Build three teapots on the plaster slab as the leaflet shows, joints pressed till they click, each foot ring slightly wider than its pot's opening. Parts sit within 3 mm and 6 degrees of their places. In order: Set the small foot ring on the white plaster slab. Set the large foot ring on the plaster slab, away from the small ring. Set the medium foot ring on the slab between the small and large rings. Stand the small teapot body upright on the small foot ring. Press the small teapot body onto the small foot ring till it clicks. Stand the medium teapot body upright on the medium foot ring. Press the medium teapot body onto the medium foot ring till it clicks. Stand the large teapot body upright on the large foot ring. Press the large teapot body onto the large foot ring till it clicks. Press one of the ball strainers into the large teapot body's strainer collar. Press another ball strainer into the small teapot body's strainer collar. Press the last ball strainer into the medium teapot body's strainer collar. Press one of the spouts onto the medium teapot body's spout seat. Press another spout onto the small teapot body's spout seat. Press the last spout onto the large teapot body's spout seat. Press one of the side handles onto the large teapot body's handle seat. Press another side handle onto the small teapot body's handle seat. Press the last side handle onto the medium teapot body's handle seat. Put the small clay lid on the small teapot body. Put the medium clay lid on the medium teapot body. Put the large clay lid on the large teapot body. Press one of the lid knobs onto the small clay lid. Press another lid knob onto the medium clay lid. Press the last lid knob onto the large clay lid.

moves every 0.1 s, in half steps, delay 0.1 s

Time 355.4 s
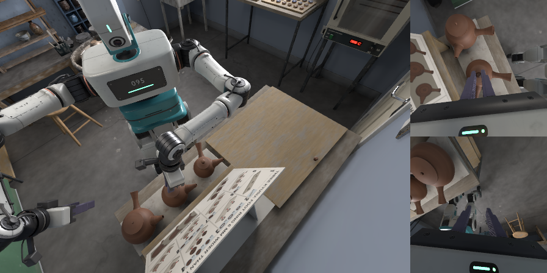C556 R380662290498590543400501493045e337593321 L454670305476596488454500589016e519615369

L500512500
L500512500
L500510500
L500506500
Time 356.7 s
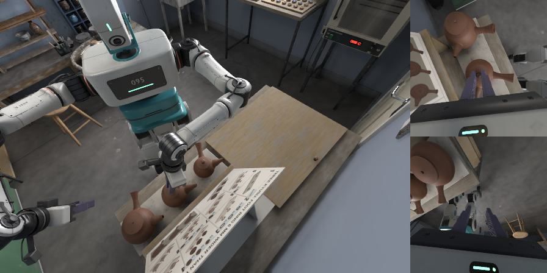C556 R380662291498591542400501493045e337593321 L454673305475596486454501589016e521617370

L501522503
L501514503
L501508503
L501506503
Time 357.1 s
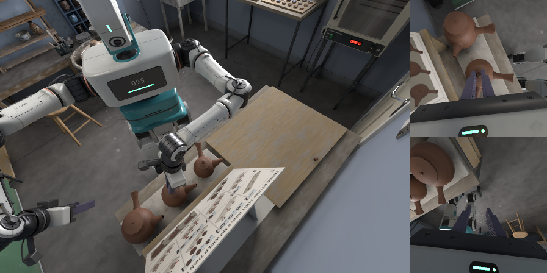C556 R380662290498590542400500493045e337593321 L454673305476596487454501589016e520617369

hold
hold
L499504502501500498500
L500500500500500500511
hold
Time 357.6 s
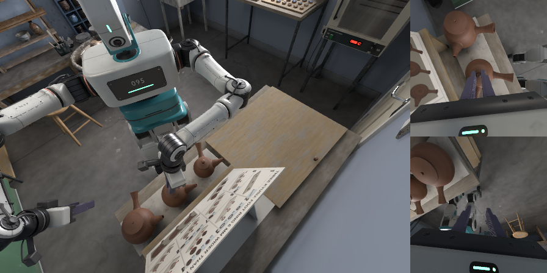C556 R380662290498590542400501493045e337593321 L454673305476596487454501589016e520617369

hold
hold
hold
hold
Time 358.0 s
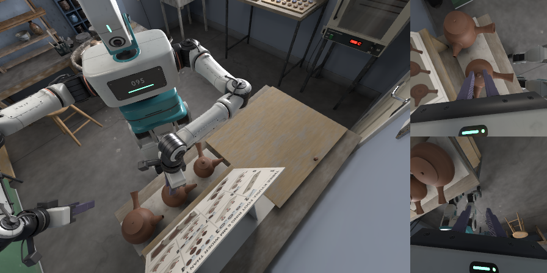C556 R380662290498590543400501493045e337593321 L454673305476596487454501589027e520617369

L500498500
L500492500
L502482501
L504474502
L505462503500498500506
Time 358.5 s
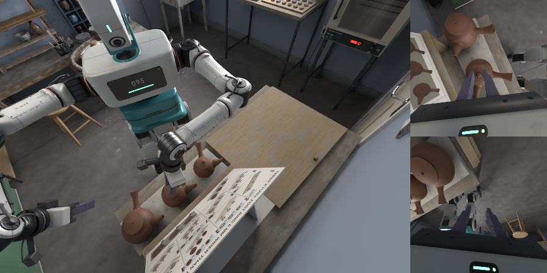C556 R380662290498590543400501493045e337593321 L454671305476596487454501589027e520616369

L514434504497490501500
L524408505497480501500
L541400511496472500500
L555408515496466500500
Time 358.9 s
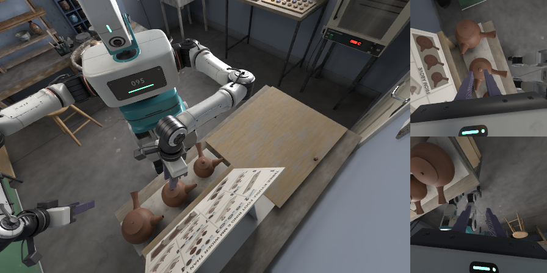C556 R380662290498590543400501493045e337593321 L458655306477596483445502584033e522609371

L574422517496464500500
L586434520496466500500
L595448524497466501500
L600458527497464501500
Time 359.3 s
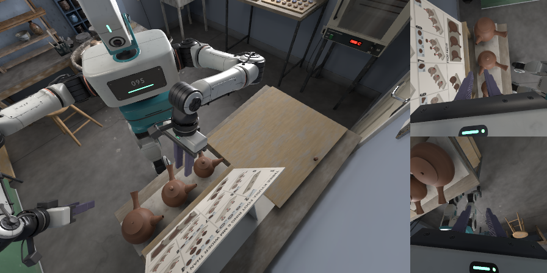C556 R380662290498590543400501493045e337593321 L475638311483595473425505566033e531601380

L605470527496464498500e547486566
L607478526496464498500
L609486527496466500500
L609492527496466500500
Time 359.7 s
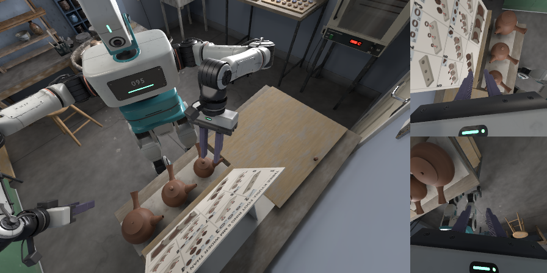C556 R380662290498590543400501493045e337593321 L498632317491594467410506543033e541598394

L611500527496464498500
L611504527496464498500
L608510528496464500500
L608514528496464500500
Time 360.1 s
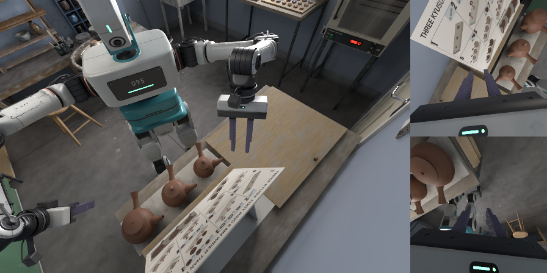C556 R380662290498590543400501493045e337593321 L522632323500593462402507517033e549601409

L609520527496466498500
L609524527496466498500e513514552
L607528526496464500500e510512553
L606530528496464500500
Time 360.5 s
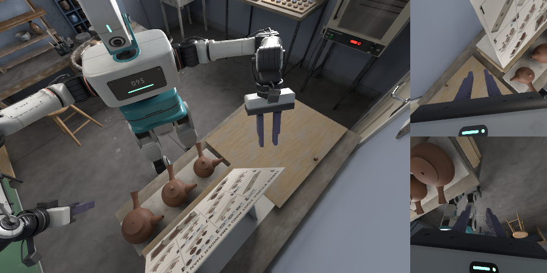C556 R380662290498590543400501493045e337593321 L546637329511591460401507491033e553605421

L605536527496464498500
L604542524496464500500
L601548525494464499500
L598552526495464497500
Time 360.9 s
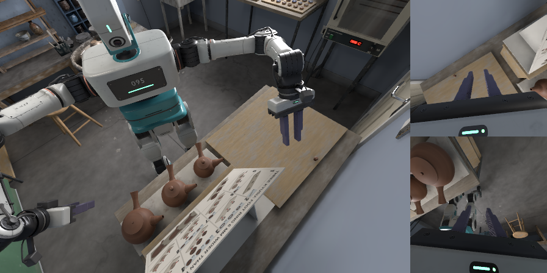C556 R380662290498590543400501493045e337593321 L569645335521590462407506464033e554609431

L595556524496466498500
L594560522496466500500
L590568520494464499500
L582574518494464499500
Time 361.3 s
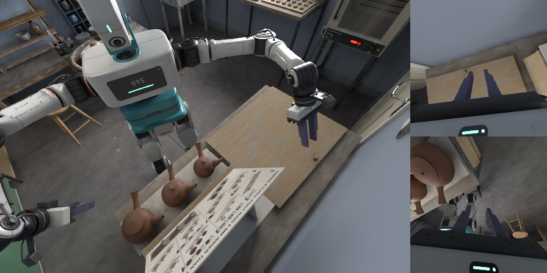C556 R380662290498590543400501493045e337593321 L590658340531589465420504440033e554613435

L574580517496464498500
L567586513496464498500
L556594508494466499500e501516478
L546594506494466499500e499518473
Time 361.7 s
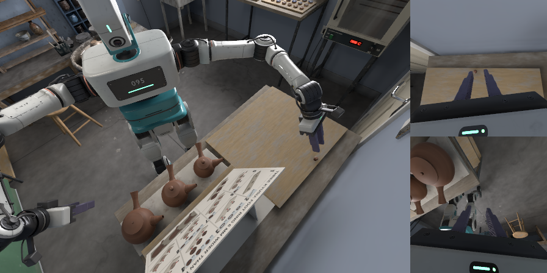C556 R380662290498590542400501493045e337593321 L605676344539588472439502421033e554617434

L530580503496472498500e498518471
L515560500496480498500
L505532498498490499500
hold
